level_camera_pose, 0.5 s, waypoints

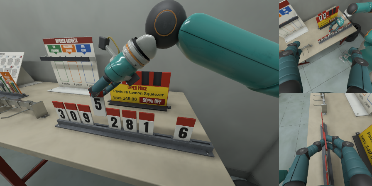R -125 106 255, -73 64 21, 27 -1 96, 0, tips 0 -8 145, 12 7 147, -12 8 146. L -332 -228 67, 37 76 53, 72 13 -69, 126, tips 0 75 145, 12 -74 147, -12 -74 147. Base. Head -5 23. Camera 1054, 0 39 92, 100 0 0
R469527314427564521527499596000t500500500i500500500m500500500 L417443267537576553572513431126t500500500i500500500m500500500 B500500500 E500500

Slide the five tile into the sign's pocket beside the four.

R480503329427565521527499596000t500524485i500479489m500481491
